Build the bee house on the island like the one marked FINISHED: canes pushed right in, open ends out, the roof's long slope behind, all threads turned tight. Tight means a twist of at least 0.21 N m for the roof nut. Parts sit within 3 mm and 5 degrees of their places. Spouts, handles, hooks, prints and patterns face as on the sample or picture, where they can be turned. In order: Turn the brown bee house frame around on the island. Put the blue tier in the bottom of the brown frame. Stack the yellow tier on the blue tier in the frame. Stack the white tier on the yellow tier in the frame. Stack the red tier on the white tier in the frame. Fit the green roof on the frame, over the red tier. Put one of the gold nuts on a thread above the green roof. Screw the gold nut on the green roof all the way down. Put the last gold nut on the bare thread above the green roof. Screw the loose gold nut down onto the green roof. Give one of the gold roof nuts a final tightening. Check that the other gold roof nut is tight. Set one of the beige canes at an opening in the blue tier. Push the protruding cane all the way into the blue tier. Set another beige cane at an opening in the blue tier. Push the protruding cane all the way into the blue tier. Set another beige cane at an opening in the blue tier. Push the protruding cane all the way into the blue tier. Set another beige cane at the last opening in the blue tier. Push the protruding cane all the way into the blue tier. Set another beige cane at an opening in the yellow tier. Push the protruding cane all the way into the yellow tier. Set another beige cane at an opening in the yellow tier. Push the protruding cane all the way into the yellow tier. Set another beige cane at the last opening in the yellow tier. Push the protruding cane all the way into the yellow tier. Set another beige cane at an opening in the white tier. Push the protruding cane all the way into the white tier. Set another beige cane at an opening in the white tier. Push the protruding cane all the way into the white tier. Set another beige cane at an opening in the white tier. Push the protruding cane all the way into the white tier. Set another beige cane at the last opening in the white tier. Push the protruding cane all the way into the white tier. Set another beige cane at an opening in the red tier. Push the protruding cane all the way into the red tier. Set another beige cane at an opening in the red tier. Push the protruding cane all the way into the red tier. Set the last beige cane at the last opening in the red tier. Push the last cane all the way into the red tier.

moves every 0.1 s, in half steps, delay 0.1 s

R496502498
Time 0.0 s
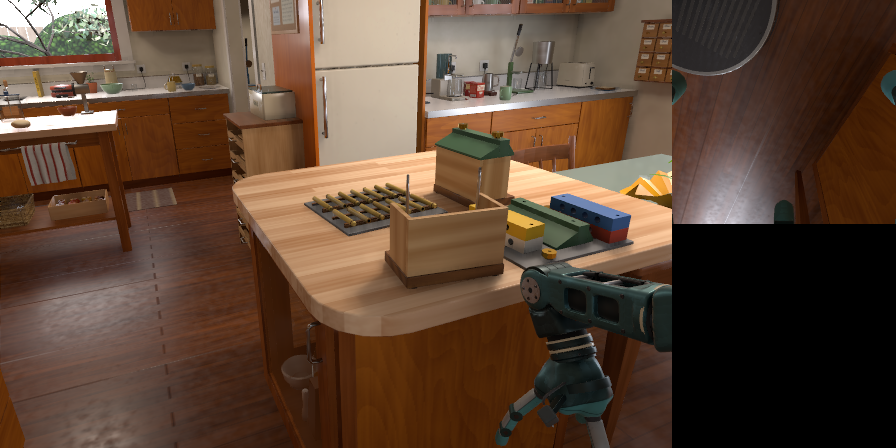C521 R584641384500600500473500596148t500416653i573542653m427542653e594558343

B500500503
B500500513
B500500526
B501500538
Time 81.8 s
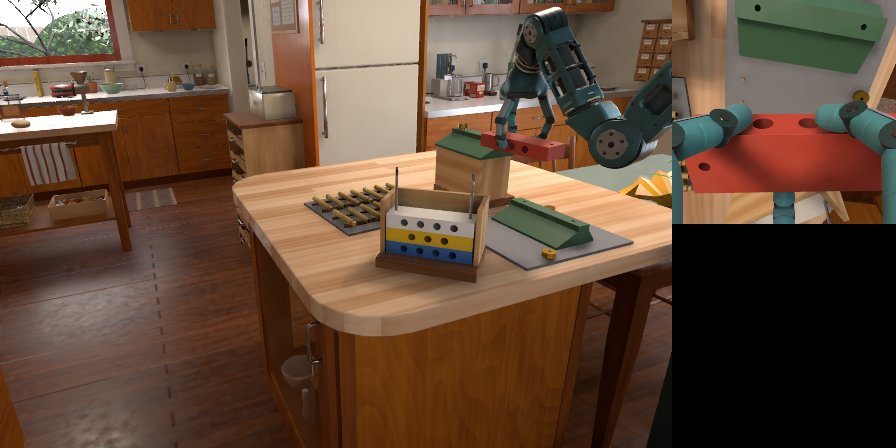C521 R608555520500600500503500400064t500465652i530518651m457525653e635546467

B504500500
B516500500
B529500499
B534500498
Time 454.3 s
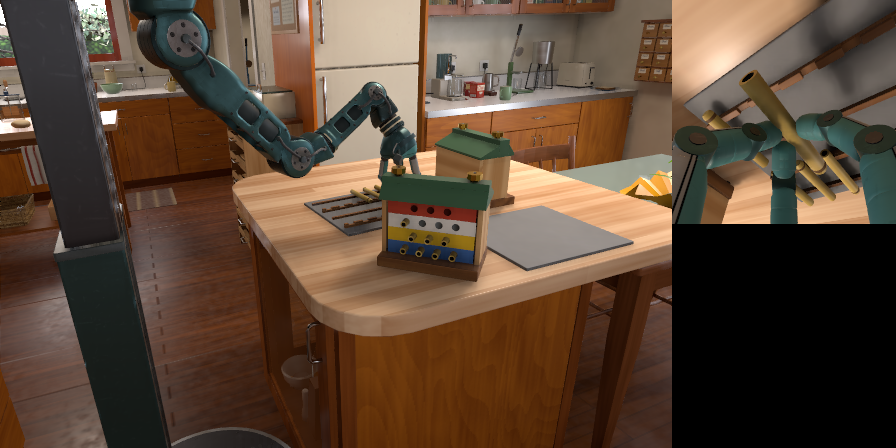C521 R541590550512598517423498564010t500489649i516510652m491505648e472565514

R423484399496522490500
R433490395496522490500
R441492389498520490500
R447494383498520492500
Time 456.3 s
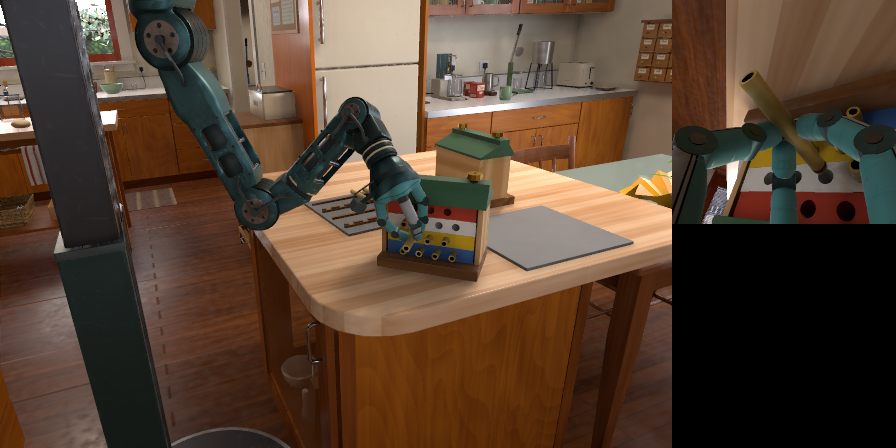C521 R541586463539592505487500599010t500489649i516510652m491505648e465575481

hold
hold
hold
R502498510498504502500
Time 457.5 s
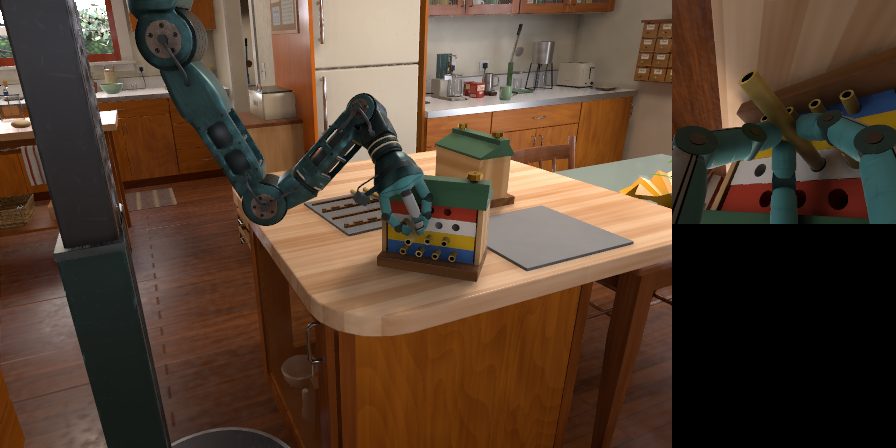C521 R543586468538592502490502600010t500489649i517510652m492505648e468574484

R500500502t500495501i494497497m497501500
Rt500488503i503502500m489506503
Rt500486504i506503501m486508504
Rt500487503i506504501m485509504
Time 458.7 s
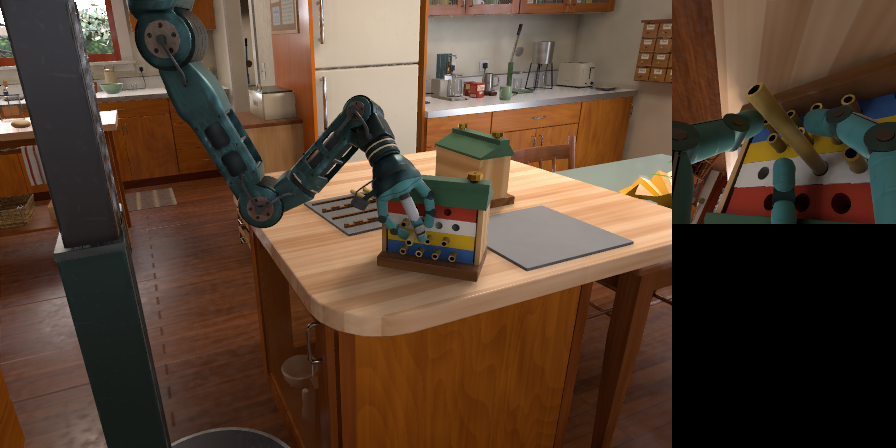C521 R541587463540591510487495599042t500474652i523513652m470517654e464576480

R461522416534482482500m506496499
R461518424530486484500m508495498
R467512446522490488500
R474508474512494494500
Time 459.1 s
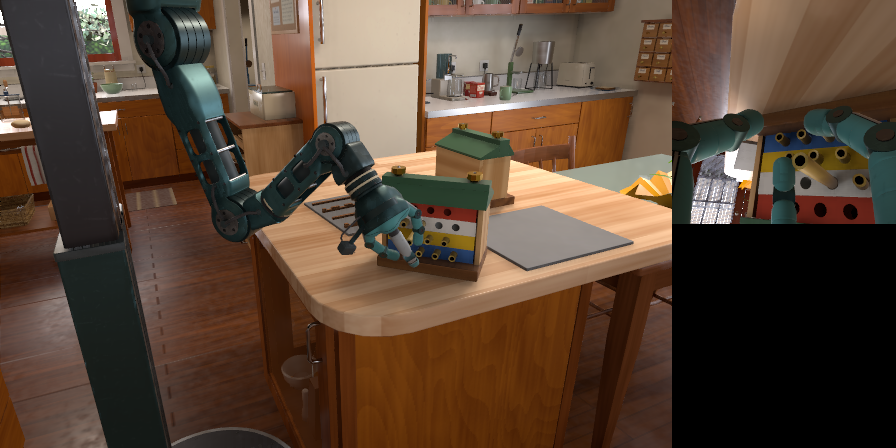C521 R533591448548581534475475594037t500474652i523513652m476514653e454578471

R480504500504498498500
R486500510
R492500506
hold
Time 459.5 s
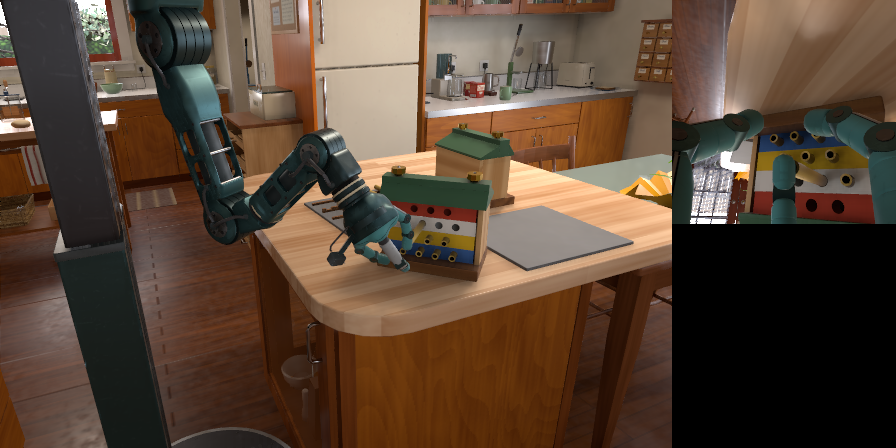C521 R530591448548580536474474593036t500474652i523513652m477513652e451579472

hold
hold
R506498510
R510498518
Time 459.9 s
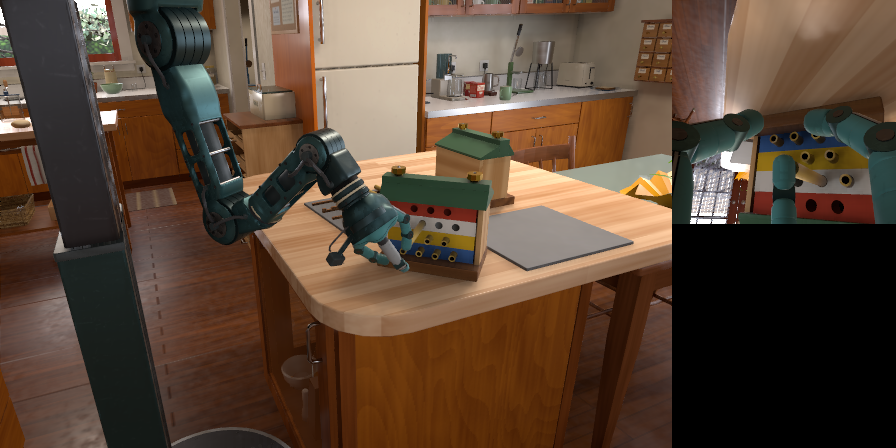C521 R530591449548580536474474593036t500474652i523513652m477513652e452579472

R512496524
R514494528
R522496546m497502502
R529500562m495503503
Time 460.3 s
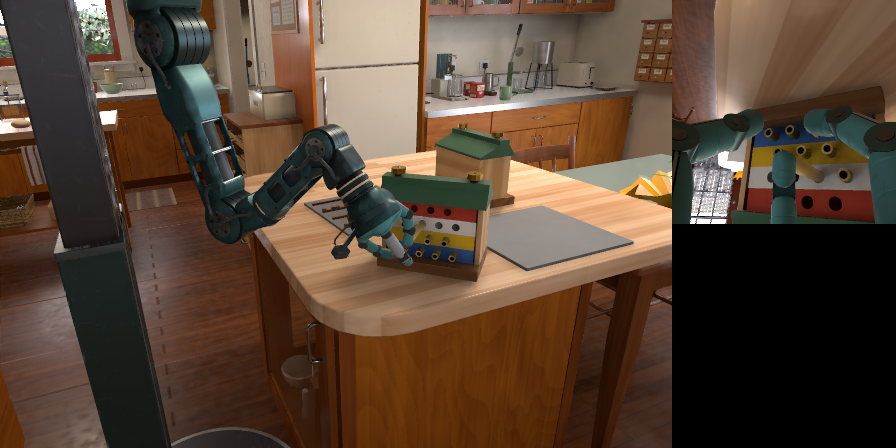C521 R533590455548580536474474593032t500474652i523513652m483510650e453579474

R533500572m493504503
R531500570m490506504
R523500554m489506504
R516502534m488507505
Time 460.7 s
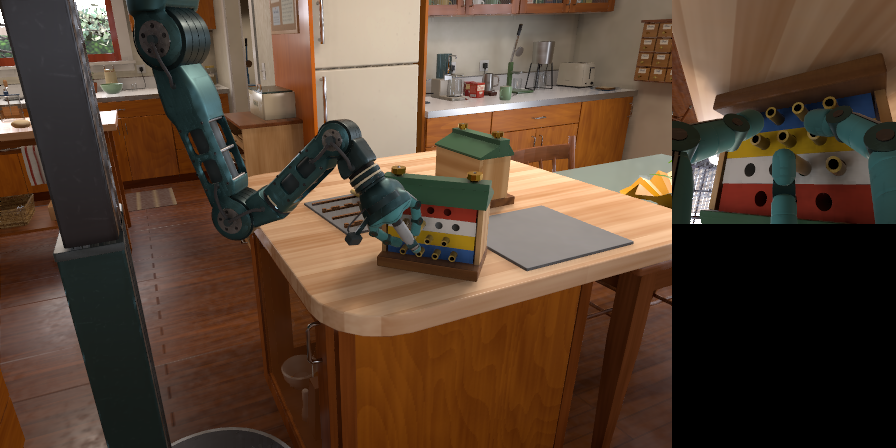C521 R539590467548580536474474593032t500474652i523513652m482510651e455578477

Rm488507504
R502500504
R498500484m489506503
R496498470
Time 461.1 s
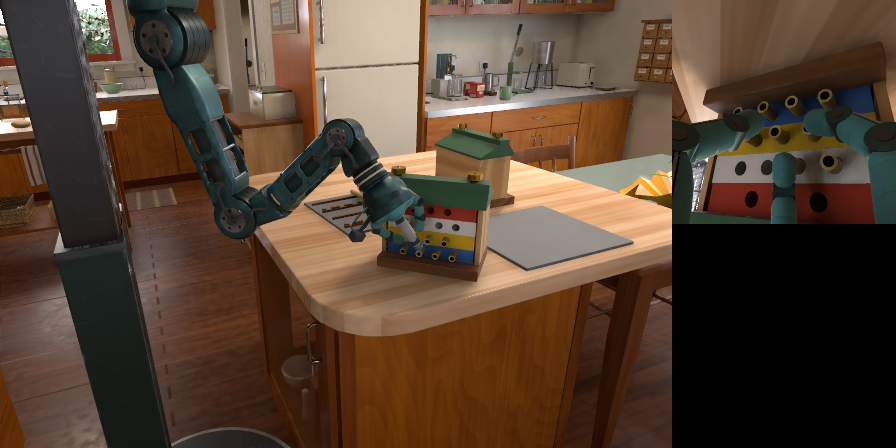C521 R540590468548580536474474593038t500474652i523513652m475514654e456578477

R496498466m496502501
R498500472m505497498
R500500482m507496498
hold
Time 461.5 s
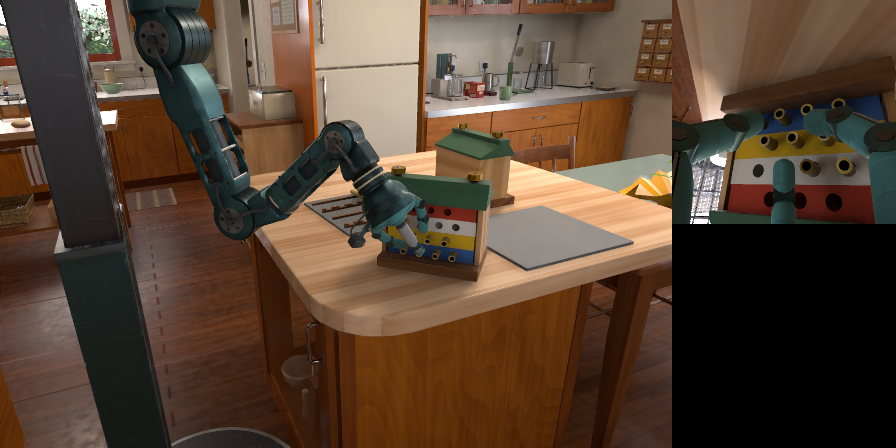C521 R539590462548580536474474593038t500474652i523513652m474515653e456578475

hold
hold
R490500490502502500500t500496500i503502500m498501499
R480500484504506500500
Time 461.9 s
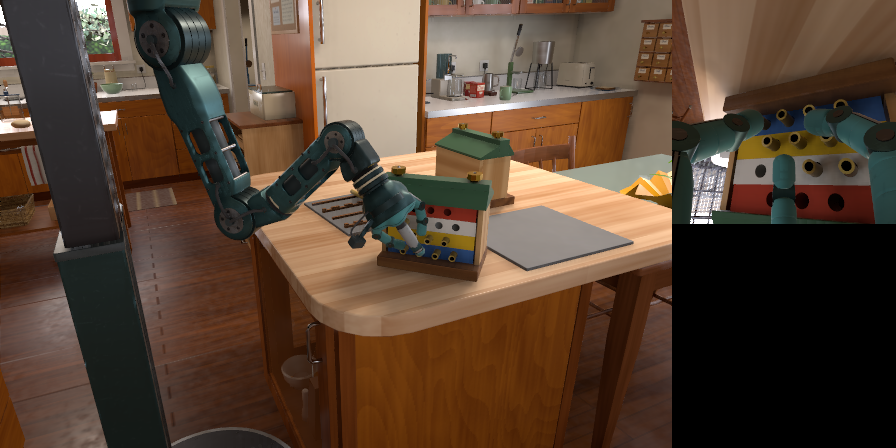C521 R539590461548580536474473593037t500473652i523513652m477513653e456578475

R466502494510514500500
R454504514518524502500m498501500
R439506547528538504500
R429510575538548504500
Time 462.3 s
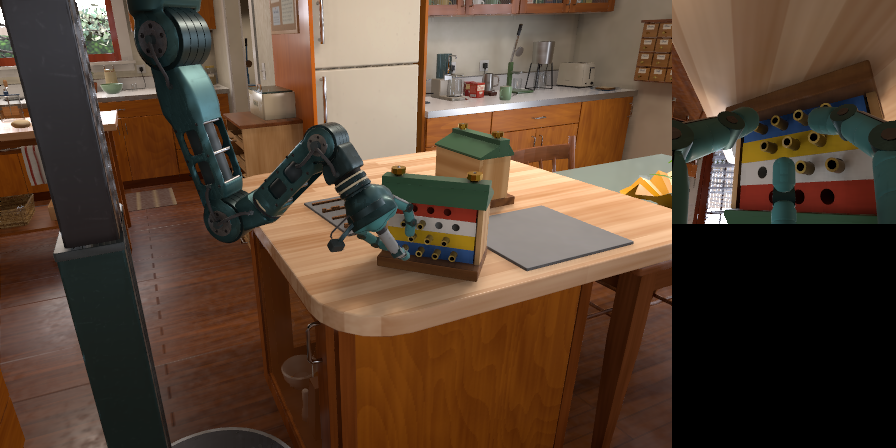C521 R529591464554576537492461592043t500470652i526515652m474515652e447580478

R429512591544550504500
R433512599548550507500
R443512607552548507500
R455510616554546509500
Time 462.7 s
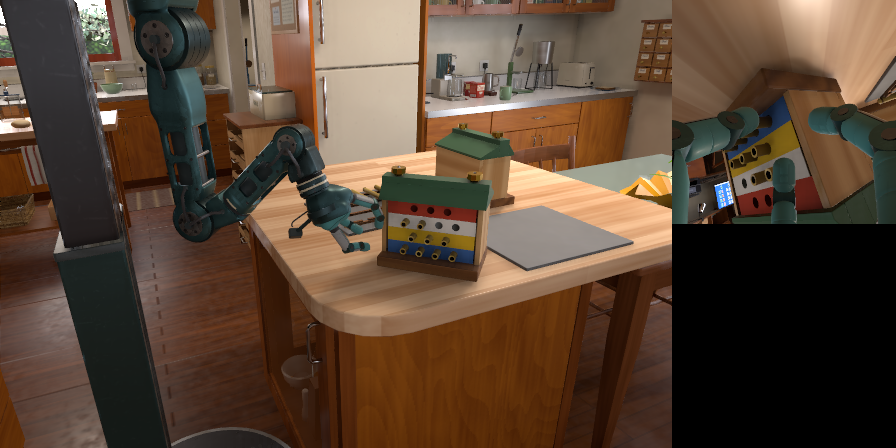C521 R515593485566564538525433569043t500470652i526515652m474515652e428582484

R467508620552542513500
R477508624552540515500
R487508628550538519500
R493508630546538522500
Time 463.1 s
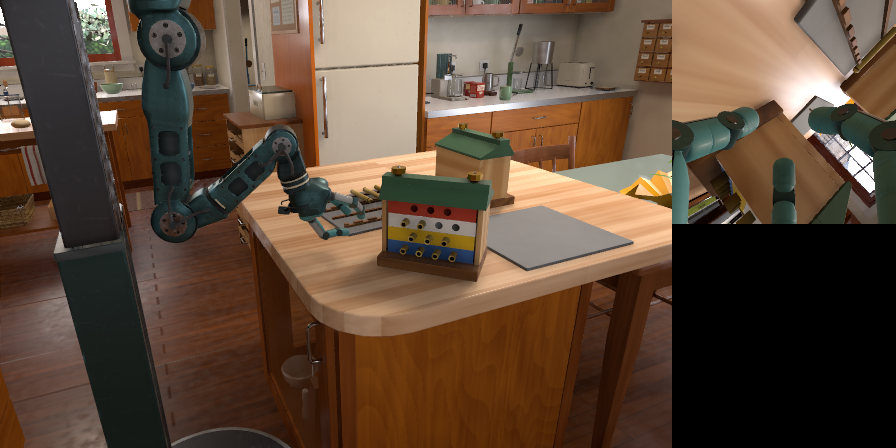C521 R509595512572557538549418529043t500470652i526515652m474515652e422581481

R503506630542538528500
R509506630538536532500
R515506630532536536500
R519506632526538540500
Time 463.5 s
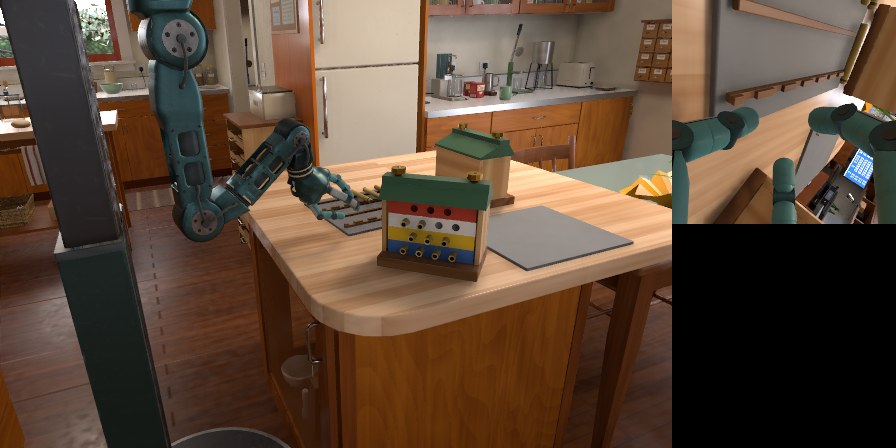C521 R510596538570564533570429490043t500470652i526515652m474515652e436582486

R525504632518540544500
R529502630510540546500
R531498626499540548500
R531494618489540550500
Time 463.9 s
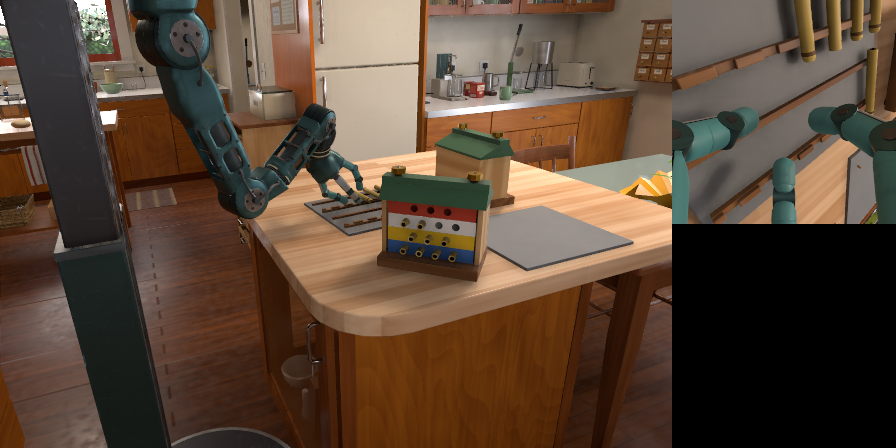C521 R515598565553583517581456462043t500470652i526515652m474515652e458574508

R525488598484534546500
R519484578482526540500
R515486564482520534500
R511498548484514526500
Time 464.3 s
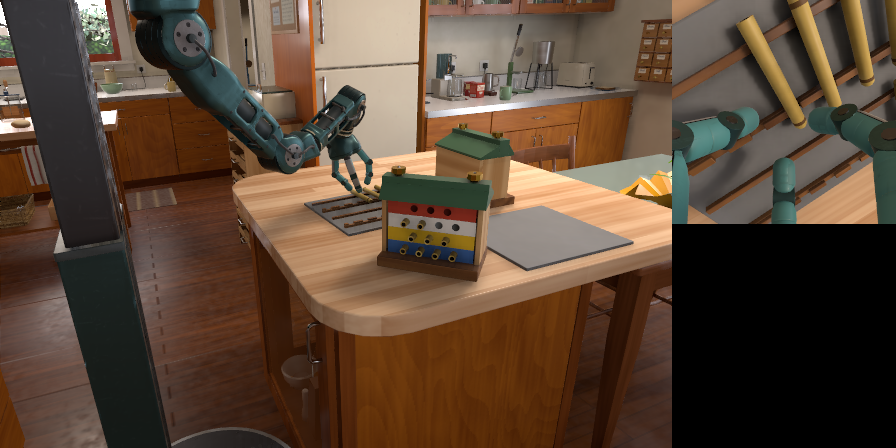C521 R519596582527596495582475449043t500470652i526515652m474515652e475554530

R508512530488510518500
R504518514494506510500
R500516504
R500508500
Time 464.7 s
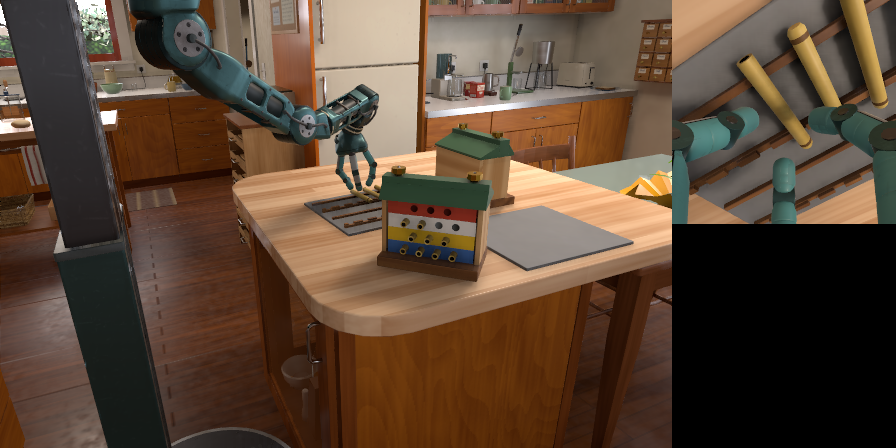C521 R520600586517598487581479446043t500470652i526515652m474515652e479545535

R500502500
hold
hold
R500518500t500503500i497498500m503498500
R500534500t500504500i496498500m504498500
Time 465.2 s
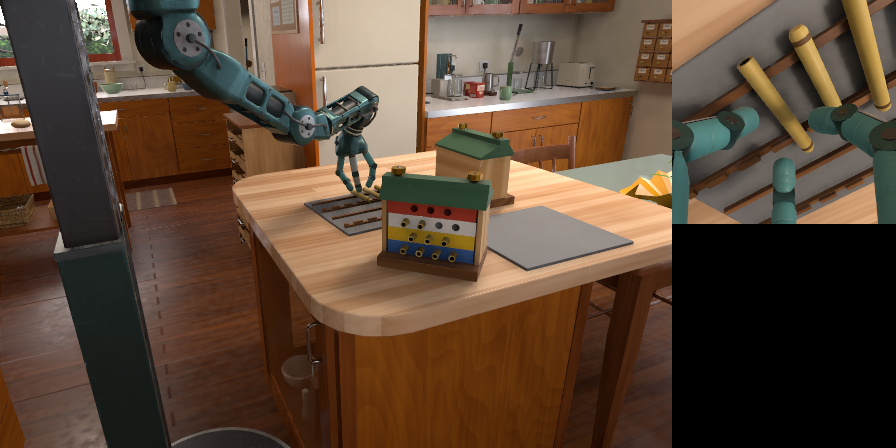C521 R520600586518598488581479446043t500470652i526515652m474515652e479546535

R500534500t500504500
R500522500t500504500i496498500m504498500
R500510500t500502499i496498499m503498499
Rt500510496i487492494m513492494
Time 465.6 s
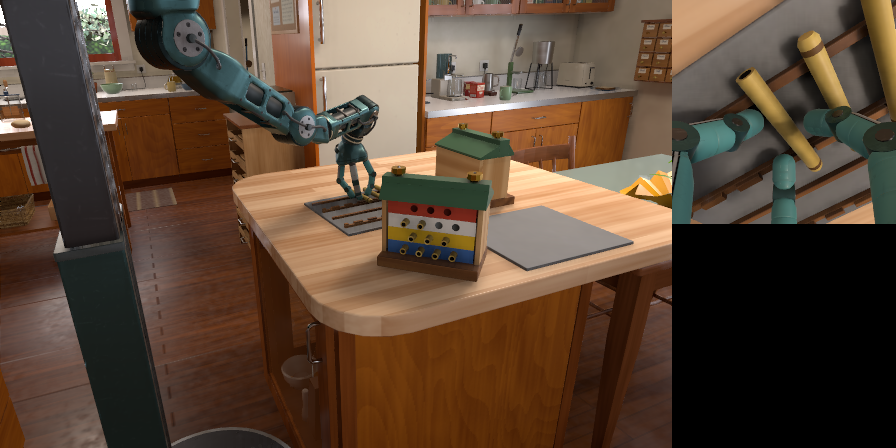C521 R520606586518598488581479446033t500475652i521512652m478512652e479546535

Rt500501500i498499500m501499500
Rt500508498i490494496m510494496
Rt500510496i487493493m512493494
R498500498m512493493
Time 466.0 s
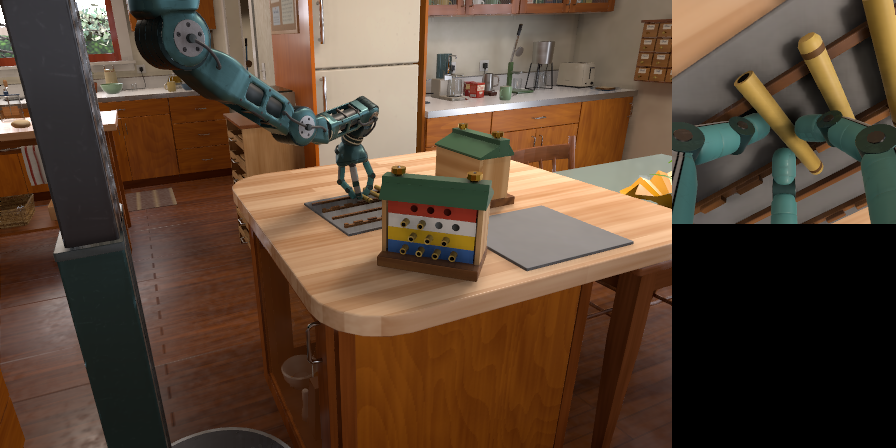C521 R520606587518598488581479446019t500480651i515509650m486508649e479546535

Rt500507497i489494494m508495496
R498500500t500502500i492495497m504498499
hold
hold
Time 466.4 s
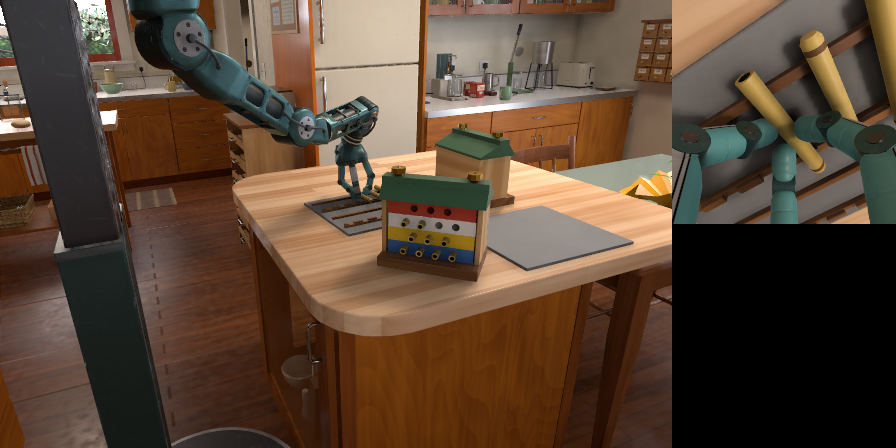C521 R519606586518598488581479446014t500485649i516509651m489506649e479546535

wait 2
Rt500501500i492496497m502499499
Rt500497501i497498499m498501501
Rt500494503i502501501m493504503
Rt500492503i504502501m491505504
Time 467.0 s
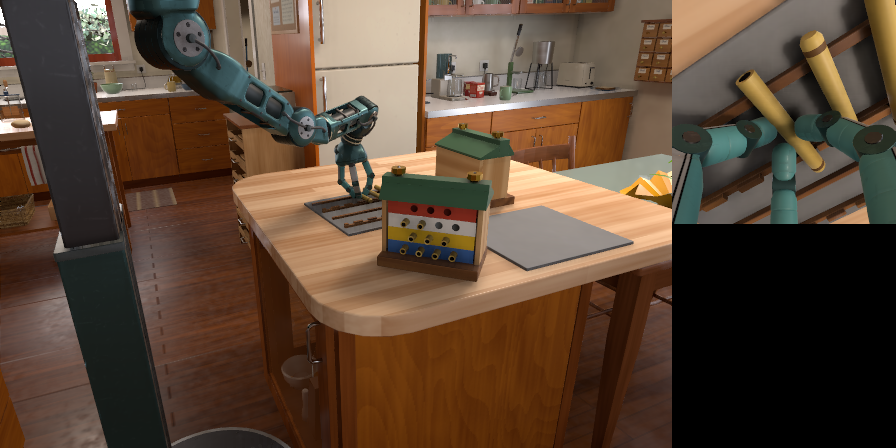C521 R519606586518598488581479446015t500484650i516509651m489506649e479546535

Rt500493502i504503501m492505503
Rt500497501i504502501
Ri502501500m498501500
hold
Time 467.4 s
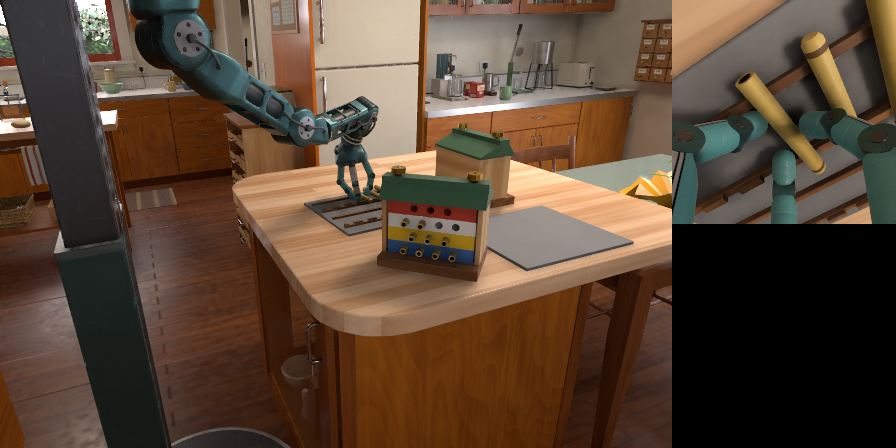C521 R519606586518598488581479446030t500477653i520512652m480511652e479546535

hold
Ri499500500
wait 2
R500490498
R500480498
R500476500
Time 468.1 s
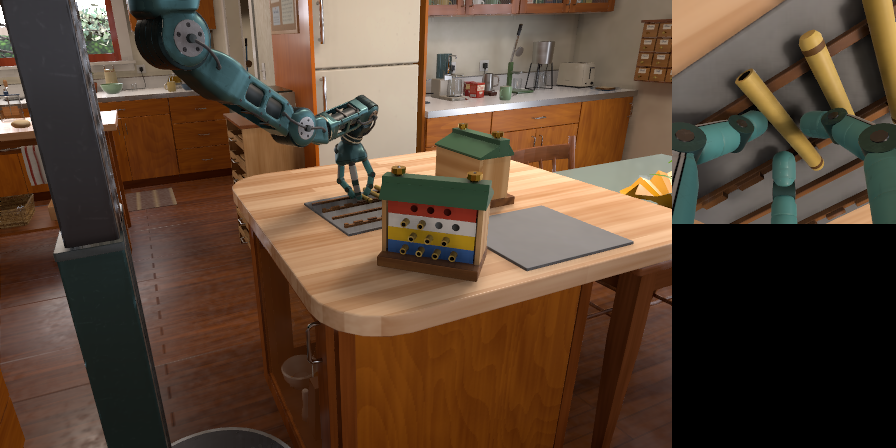C521 R519604586518598488581479446030t500477653i520511652m480511652e479546535

R500474500
R500478500
R500488500
hold
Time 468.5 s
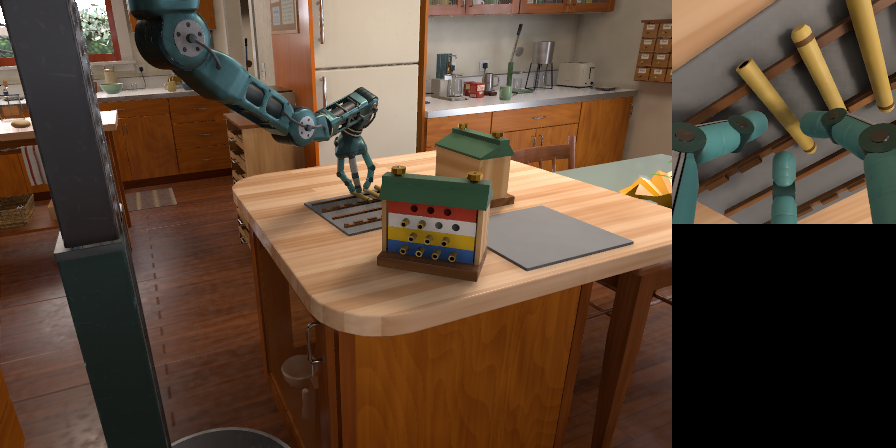C521 R519600586518598488581479446030t500477653i520511652m480511652e479546535

R500498500
hold
hold
R498498502500496500500t500498499i502501500m498501500
R498496504500494500500t500493499i506504500m494503500
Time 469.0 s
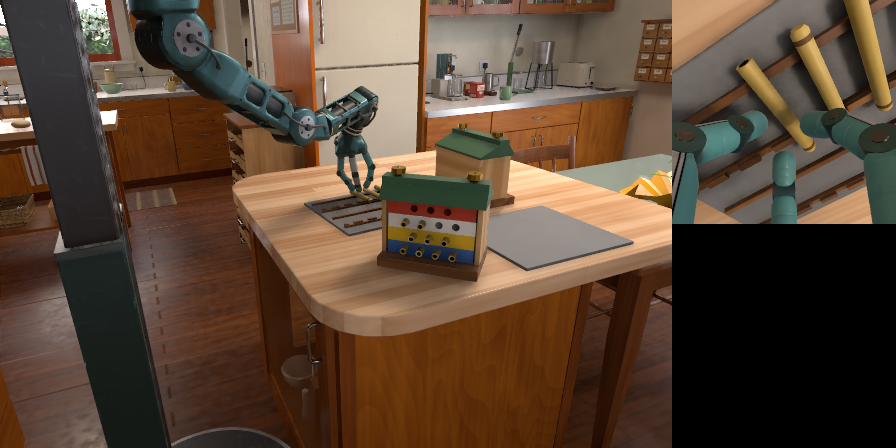C521 R519600586518598488582479447030t500477653i520511652m480512652e479546535

R498500504t500494500
R500504502498498500500
R500504500
hold
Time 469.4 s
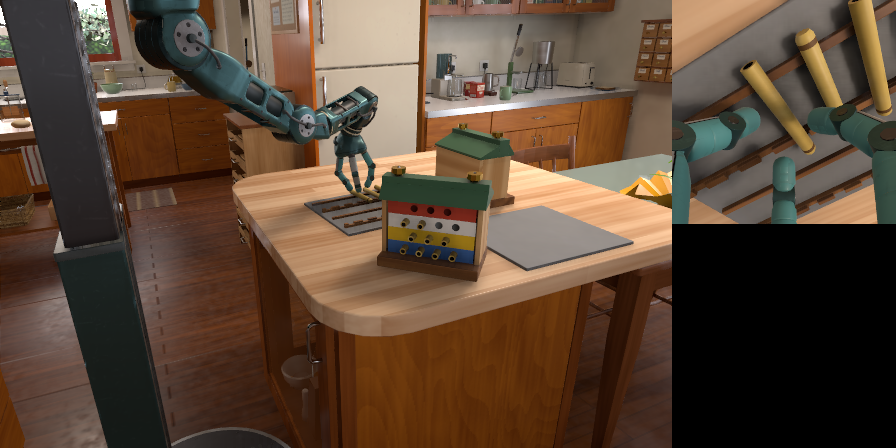C521 R519600587518598488583478449043t500471653i526515652m475515652e479545536

hold
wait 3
R498500498
hold
hold
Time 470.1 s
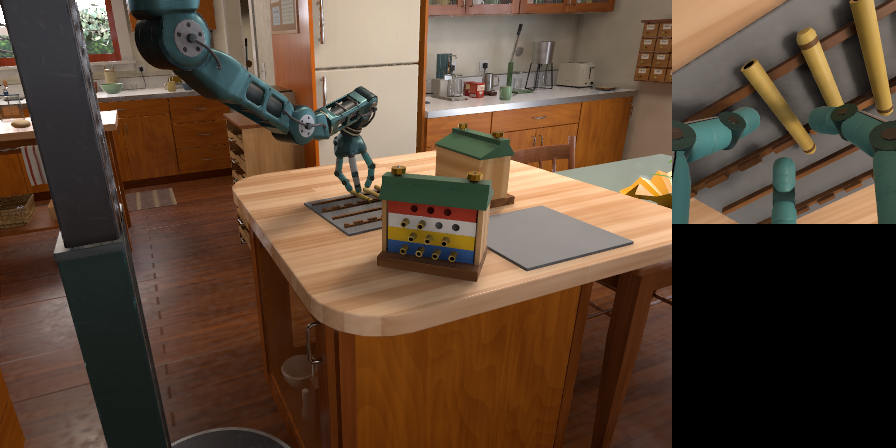C521 R519600587518598488583478449043t500471653i526515652m474515652e479545536

hold
R502518500502500498500t500506500i496498500m504498500
R502534502
R502532500t500506500i496498500m504498500
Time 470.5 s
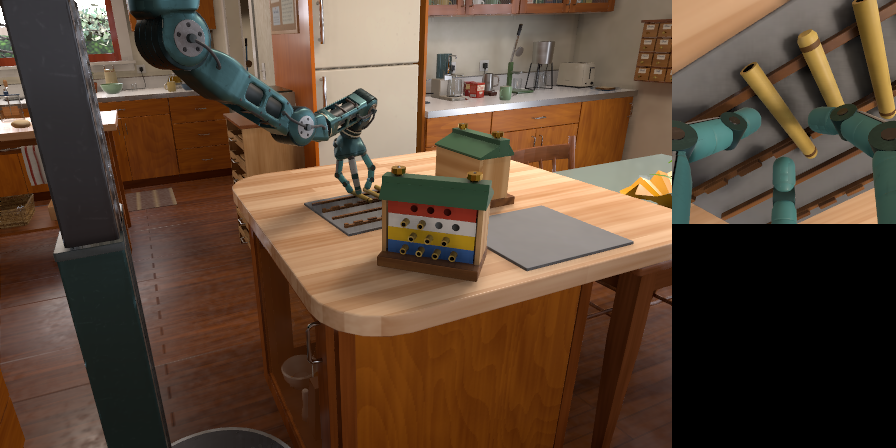C521 R519604587519598489583478449037t500475653i524514652m477513652e479546535

R500520500t500501500m501499500
R500510500t500506498i493496498m507496498
Rt500501500i498499500m502499500
R500500500t500504499i496498499m504498499
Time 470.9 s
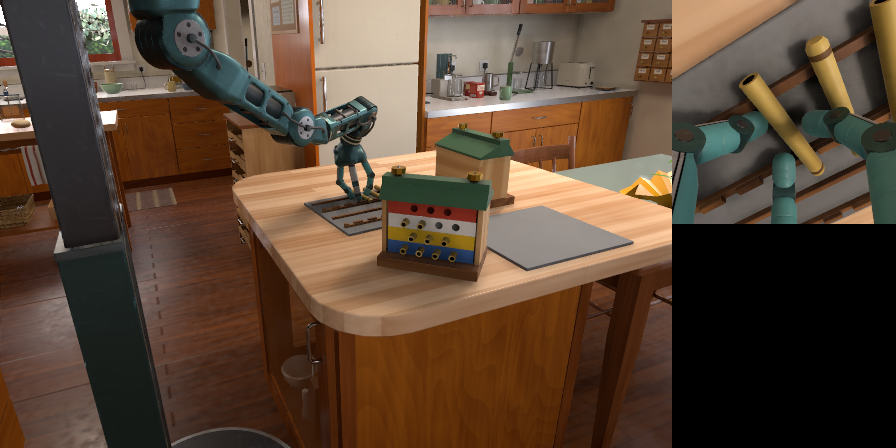C521 R519607587519598488583478449026t500480652i519511651m481511652e479546535

Rt500498501i501501501m499501501
Rt500502501i499499501m501499501
R498500500t500504501i495497501m506497501
R498500498t500505500i492495500m508495500
R498500498t500506500i495497500m505497500
Rt500502499i497499499m502499499
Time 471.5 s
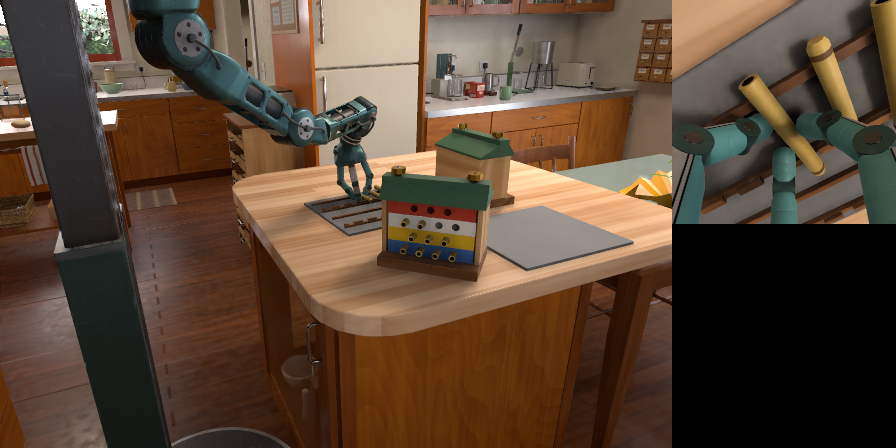C521 R519607587519598489583478449019t500482653i516509654m486508653e478547535

Rt500507497i491495495m506496496
Rt500511494i485491491m512493492
Rt500513493i481489489m515492491
Ri481489488m512494493
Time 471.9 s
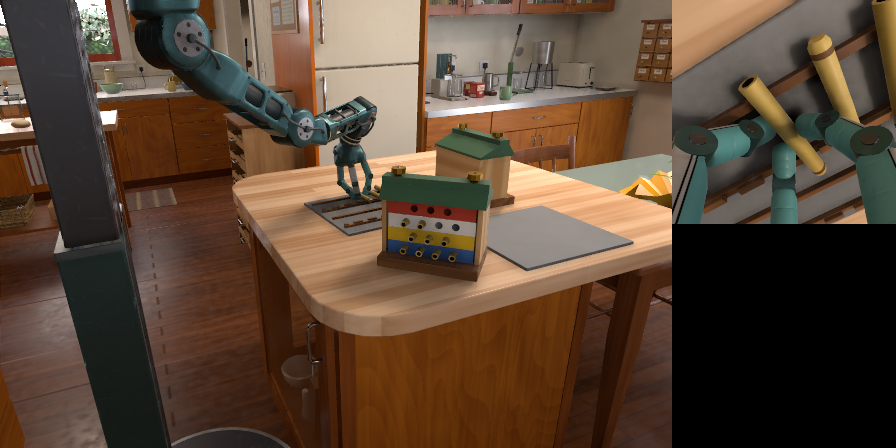C521 R519607587519598489583478449012t500488651i517510653m491505650e478547535

Rt500504498i484491491m505498498
Rt501500500i485492492m502500500
Rm502501500
R500498500i483490490m502502500
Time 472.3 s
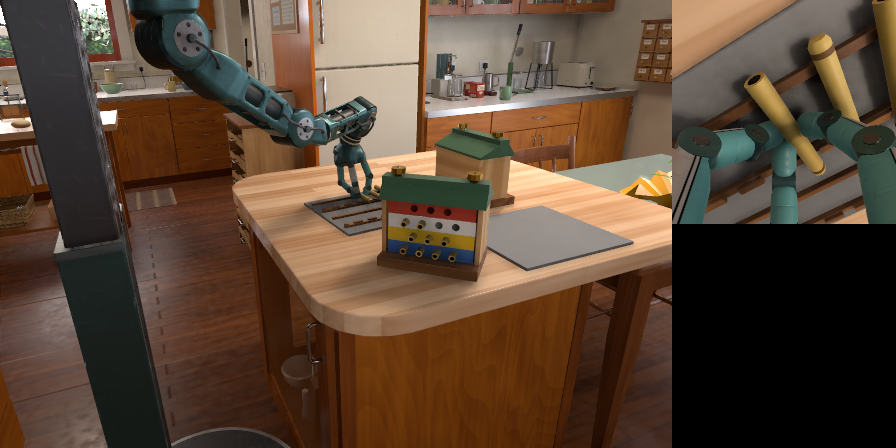C521 R519607587519598489583478449010t500490650i517510654m493504649e478547535

R500494500i481489489m502502500
R500488500t501502499m503502500
R500484500t501502499i483490490m503502499
R500484500t501502499m503502499
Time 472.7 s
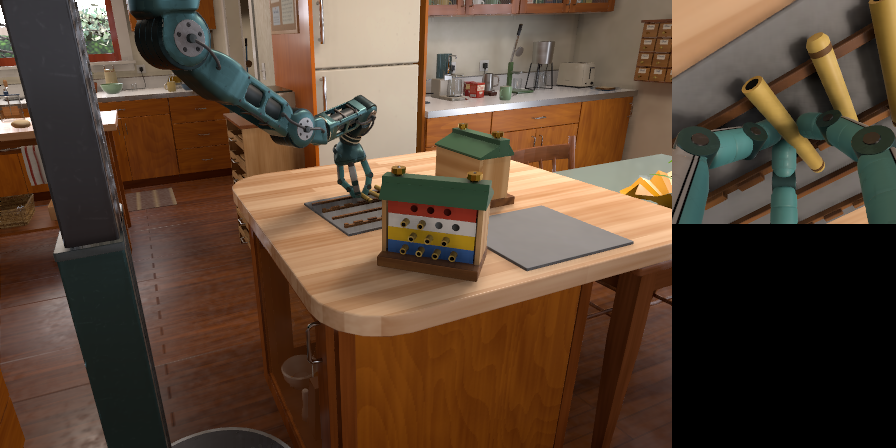C521 R519605587519598489583478449010t500489650i517510653m492505649e478547535

R500482498t501502499m503503500
R498474490504498494500t501502499m503503500
R498472478508494486500t501502499m503503500
R494484460512486478500t501502499i481489489m504503500
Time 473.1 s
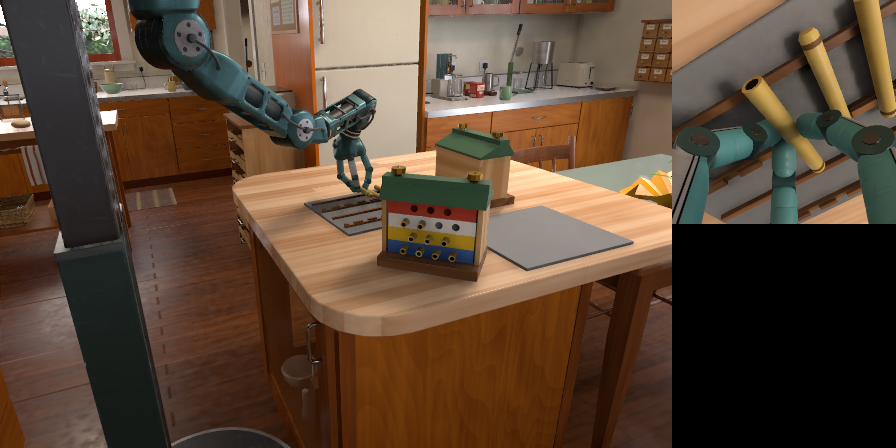C521 R519600585522597491583476449010t500489650i517510653m492505649e476552532

R491500444516482470500t501504499i480488488m506503499
R487510426516476462500t501505498i479487487m507502498
R487510408514470454500t501505497m508502497
R483508394509464452500t501505497m508503497
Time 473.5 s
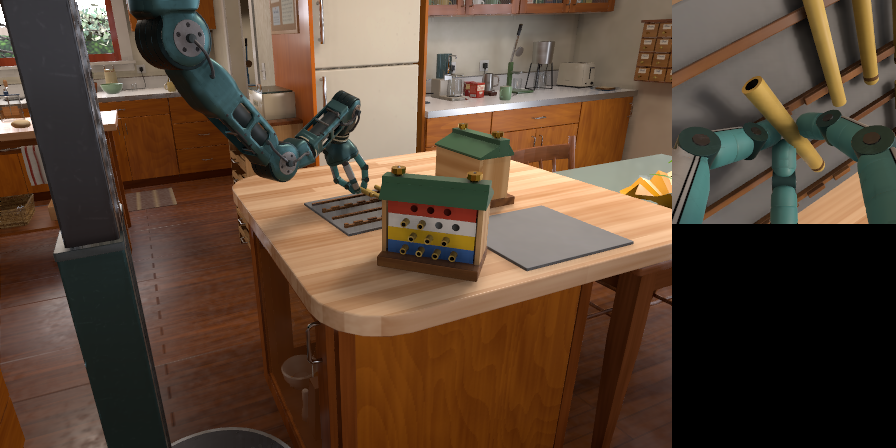C521 R517600572545589508583462459010t500489650i517510653m492504649e461571514

R479504384501462452500t501504498m507503498
R479500380492462456500t501504498m507504498
R479498378484464462500t501504498m507504498
R481498380476466466500t501504498i479487486m507504498
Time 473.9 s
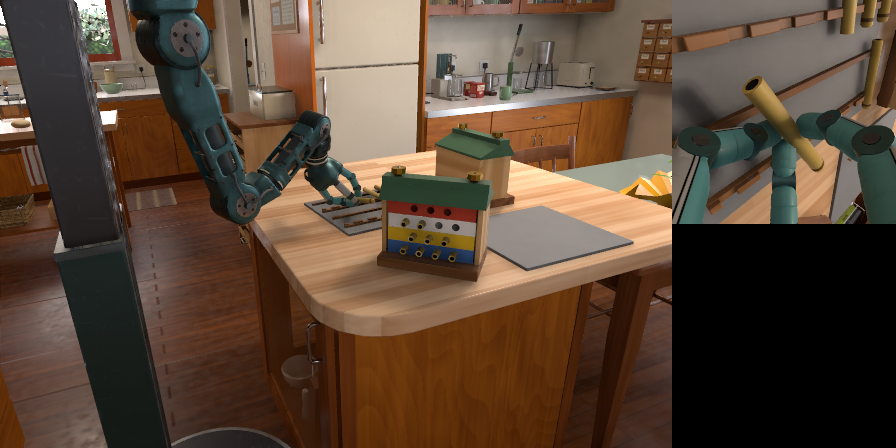C521 R513600547567570524574435482010t500489650i517510653m492504649e441581491

R483500380470468470500t502504498m507504498
R485498380466470476500t502504498m507504498
R485496380462470480500t502504498m507504498
R487496380458470484500t502504498m507504498
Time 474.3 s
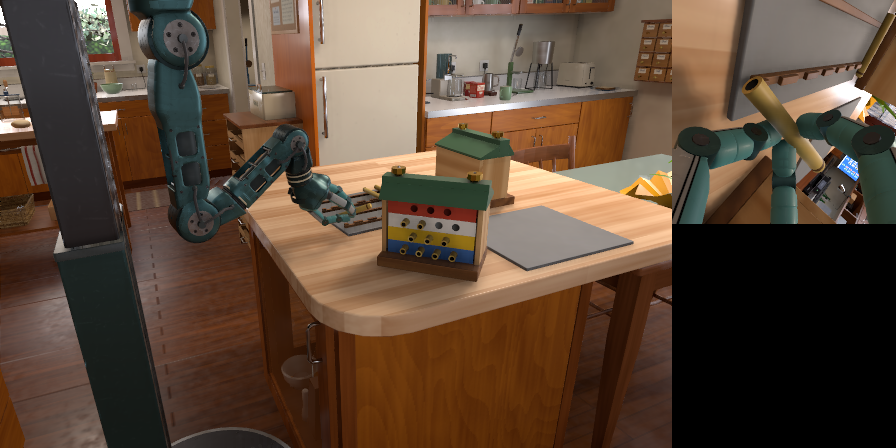C521 R509599521574561528559421515010t500489650i517510653m492504649e424582479

R491492378454470488500t502504498m507504498
R499490378452468493500t502504498m507504499
R507488380450468499500t502504498m507504499
R521484382450468501500t502504498m507504499
